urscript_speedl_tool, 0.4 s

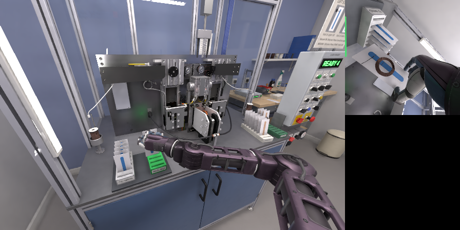R -92 285 408, -35 0 94, -94 0 -35, 31, tips 12 10 94, 13 69 94, 5 37 53, -8 36 47, -19 35 43. Base. Head -20 26. Camera 497, 0 44 90, 100 0 0

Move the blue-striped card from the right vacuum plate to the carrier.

speedl(in_tool([0.025, -0.014, 0.058, 0.02, -0.03, 0.02]), a=5)
rq_move(204)
set_thumb([0.000, 0.000, 0.000])
set_index([0.000, 0.000, 0.000])
set_middle([0.000, 0.000, 0.000])
set_ring([0.000, 0.000, 0.000])
set_little([0.000, 0.000, 0.000])
set_base([0.000, 0.000, 0.000])
set_head([0.00, 0.00])
